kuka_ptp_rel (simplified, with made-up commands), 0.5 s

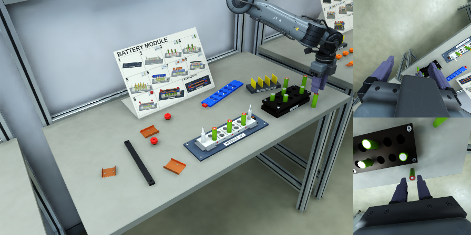R joints 11 45 -92 117 -27 -69 66, 70 -139 94, 1 0 -100, -78 62 0, 28. L joints 115 -8 -125 114 -46 8 -152, 318 -39 348, 0 0 -100, 0 -100 0, 94. Torso joints 710. Base. Camera 1215 -317 747, -75 -30 -59, -31 95 -8

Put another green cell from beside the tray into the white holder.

R: PTP_REL {A1 2.26, A2 -1.61, A3 -4.64, A4 -4.82, A5 6.19, A6 3.17, A7 -2.90}
